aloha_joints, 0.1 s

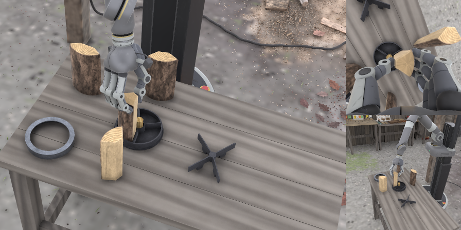R joints -6 43 25 108 -24 15 47, 591 313 171, 22 31 -92, 97 -20 16, 41, tips 0 -33 176, 30 27 178, 0 31 178, -30 24 178. Torso joints 863. Camera 1458 968 1369, -57 -33 -75, -58 81 8
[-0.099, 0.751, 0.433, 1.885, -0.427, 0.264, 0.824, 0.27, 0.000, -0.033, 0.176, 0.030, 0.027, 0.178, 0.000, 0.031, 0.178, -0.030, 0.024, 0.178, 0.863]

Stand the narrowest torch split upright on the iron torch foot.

[-0.102, 0.754, 0.430, 1.883, -0.428, 0.263, 0.825, 0.18, 0.000, -0.032, 0.176, 0.030, 0.026, 0.178, 0.000, 0.030, 0.178, -0.030, 0.023, 0.178, 0.863]
